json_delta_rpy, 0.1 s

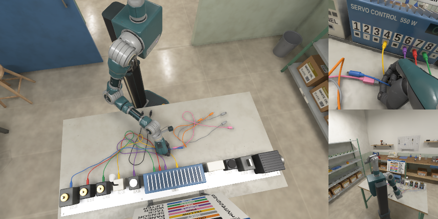R 436 -354 -2, 34 23 -91, 57 -82 0, 0, tips 17 38 106, 19 54 109, 6 44 74, -10 40 66, -21 39 59. Base. Camera 497 -543 1142, -19 34 -92, 86 50 1

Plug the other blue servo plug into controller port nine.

{"arm": {"position": {"x": 0.0, "y": 0.0, "z": 9.9}, "thumb": {"thumb_x": -1.0, "thumb_y": 0.5, "thumb_z": 0.1}, "index": {"index_x": -0.9, "index_y": 4.3, "index_z": 0.9}}}
